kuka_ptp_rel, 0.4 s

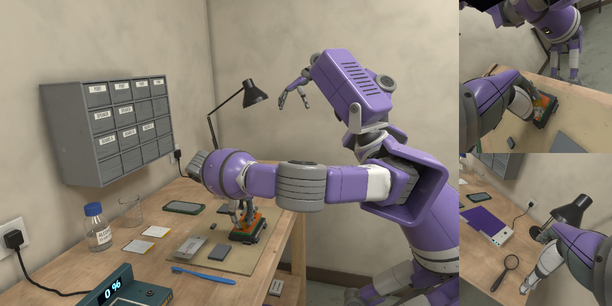R joints 64 126 -1 99 125 -78 6, 377 -423 313, 0 0 -100, 100 0 0, 96, tips 15 -12 123, 21 106 124, 4 106 125, -13 107 122. L joints 145 51 -111 86 140 -91 -97, 474 218 65, 0 0 -100, 61 79 0, 16, tips 17 -32 124, 24 -63 125, 5 -62 125, -10 -40 61. Torso joints 315. Base. Camera 248 986 497, 30 -92 -26, -96 -29 -8

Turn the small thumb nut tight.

R: PTP_REL {A1 0.13, A2 0.02, A3 -0.05, A4 0.19, A5 -0.02, A6 0.02, A7 0.11}
L: PTP_REL {A1 -2.47, A2 -11.80, A3 2.08, A4 -4.78, A5 -9.54, A6 -20.13, A7 -35.50}
L: GRIP(0.0)
L: SET_thumb({thumb_x -1.6, thumb_y -7.5, thumb_z -5.5})
L: SET_index({index_x -0.8, index_y 5.1, index_z -1.9})
L: SET_middle({middle_x 0.5, middle_y 3.0, middle_z -2.4})
L: SET_ring({ring_x 0.0, ring_y -1.0, ring_z -3.2})
